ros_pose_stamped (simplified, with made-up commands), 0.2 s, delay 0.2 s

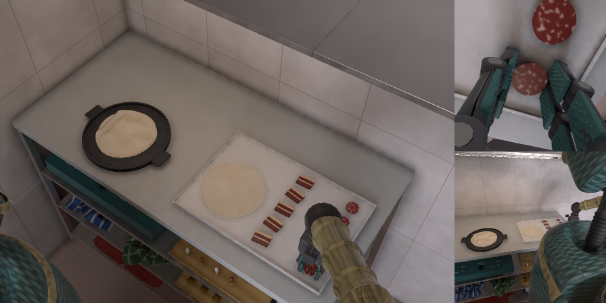R 640 -418 26, -1 0 -100, 2 -100 0, 35. Camera -16 -600 1340, 51 35 -78, 55 -83 -1
pose: {position: {x: 0.6402, y: -0.4176, z: 0.0265}, orientation: {x: -1.000, y: -0.012, z: 0.003, w: 0.000}}
gripper: {position: 0.0354}

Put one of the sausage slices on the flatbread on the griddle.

pose: {position: {x: 0.6412, y: -0.4086, z: 0.0520}, orientation: {x: -1.000, y: -0.013, z: 0.005, w: 0.000}}
gripper: {position: 0.0348}
